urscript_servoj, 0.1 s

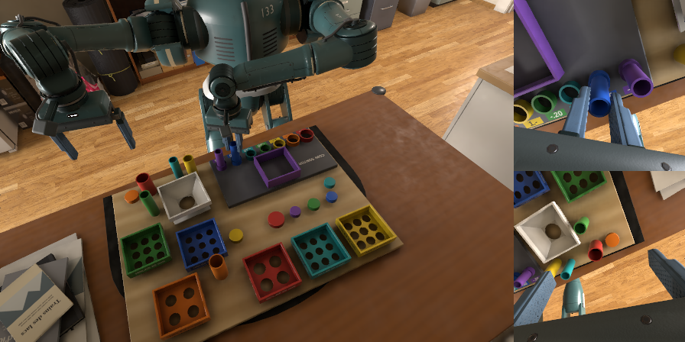R joints 126 67 -106 99 -74 104 -148, 420 -371 254, 0 0 -100, 0 -100 0, 110. L joints 100 -1 -99 99 -82 80 -106, 332 -92 96, 1 1 -100, -41 -91 -1, 23. Torso joints 336. Base. Camera 913 -120 683, -63 9 -77, 21 98 -5
servoj([2.1920, 1.1763, -1.8536, 1.7297, -1.2916, 1.8232, -2.5860]) # right
rq_move(0) # right
servoj([1.7389, -0.0242, -1.7261, 1.7244, -1.4362, 1.3974, -1.8421]) # left
rq_move(202) # left
set_torso([0.336])
set_base([0.000, 0.000, 0.0000])

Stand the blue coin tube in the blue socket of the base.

servoj([2.1918, 1.1753, -1.8535, 1.7271, -1.2912, 1.8240, -2.5874]) # right
servoj([1.7158, -0.0302, -1.7508, 1.7208, -1.4585, 1.3779, -1.8405]) # left
rq_move(254) # left
set_base([0.000, 0.000, -0.0001])
